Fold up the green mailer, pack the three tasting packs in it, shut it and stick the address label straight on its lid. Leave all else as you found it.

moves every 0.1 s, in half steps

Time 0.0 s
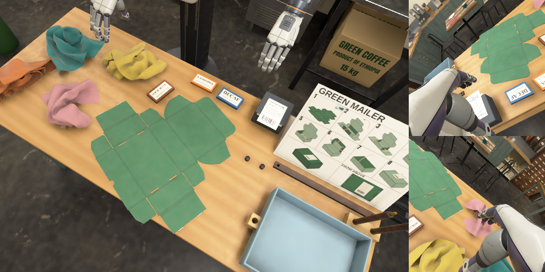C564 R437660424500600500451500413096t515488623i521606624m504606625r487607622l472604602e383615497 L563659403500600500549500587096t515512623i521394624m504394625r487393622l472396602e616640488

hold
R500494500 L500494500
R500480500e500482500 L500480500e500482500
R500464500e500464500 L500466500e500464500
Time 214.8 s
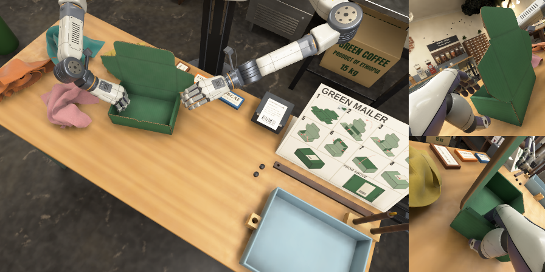C564 R433717388505600503599495489004t516538624i522557625m505556624r488556621l473555609e404649462 L501694381437577491564558549055t515489625i521418626m504418626r488418622l472416610e619640419

L521498520519480528500
R499530503 L520500521520480525500
L520498521520482525500
L520496521518482526500
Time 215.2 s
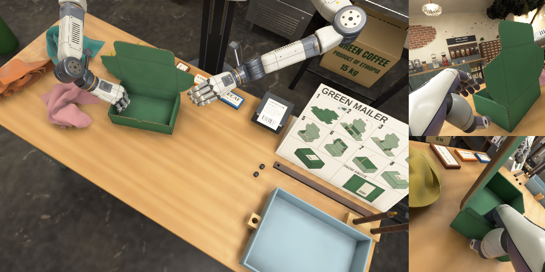C564 R433717388505600503599495489004t516538624i522557625m505556624r488556621l473555609e404649462 L506692386424565491544561566055t515489625i521418626m504418626r488418622l472416610e626645423

L518496522519480528500
L514496524519480528500
L513496525520480525500
L510496524520482525500
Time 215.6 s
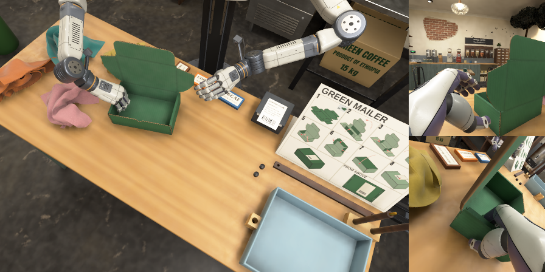C564 R433717388505600503599496489004t516538624i522557625m505556624r488556621l473555609e404649462 L509690391415552487524559577055t515489625i521418626m504418626r488418622l472416610e631652428

L509496523518482526500
L505496523519480528500
L500492523519480528500
L497492523518482526500
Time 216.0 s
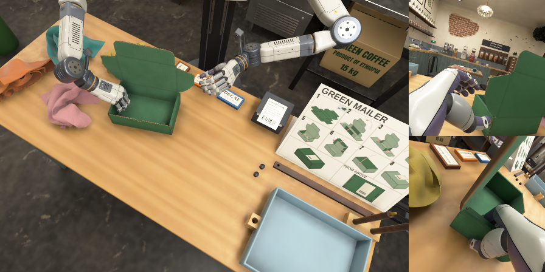C564 R433717388505600503599496489004t516538624i522557625m505556624r488556621l473555609e404649462 L511687397408535480499548588055t515489625i521418626m504418626r488418622l472416610e632660432

L494492520518482526500
L489494521520480525500e476540503
L486492520520480525500e469540500
L481492519518480526500e463544501
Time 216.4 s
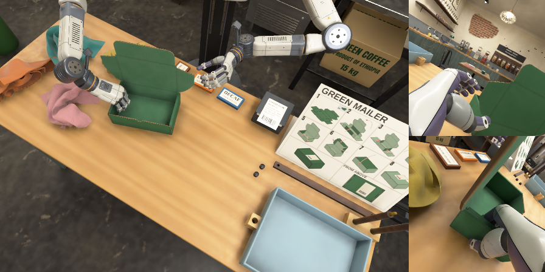C564 R433717388505600503599496489004t516538624i522557625m505556624r488556621l473555609e404649462 L510685402407521471479533592055t515489625i521418626m504418626r488418622l472416610e628668433

L476492519519480528500
L471490518519480528500
L467490515518480526500
L461490512520480525500
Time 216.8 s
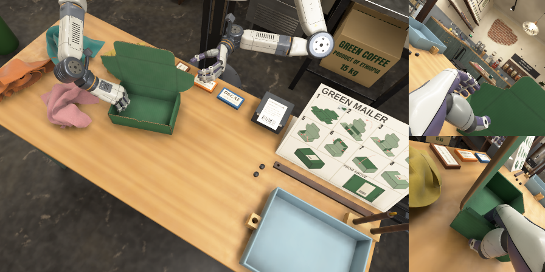C564 R433717388505600503599496489004t516538624i522557625m505556624r488556621l473555609e404649462 L505681406409507459460515591056t515489625i521418626m504418626r488418622l472416610e617679434

L460492510519482524500
L473496505511488514500
L487500498
hold
